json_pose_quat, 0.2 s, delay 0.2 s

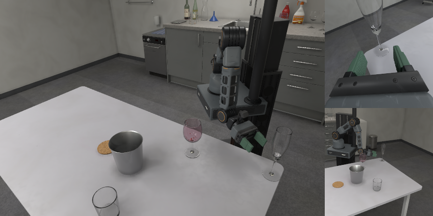R 84 496 836, -32 92 -23, 94 33 0, 64. Camera 501 1118 1433, -6 -85 -52, -99 11 -6
{"arm": {"position": [0.084, 0.496, 0.836], "rotation": [0.507, -0.452, -0.639, -0.361], "gripper": 0.064}}

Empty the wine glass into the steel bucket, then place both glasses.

{"arm": {"position": [0.082, 0.505, 0.834]}}
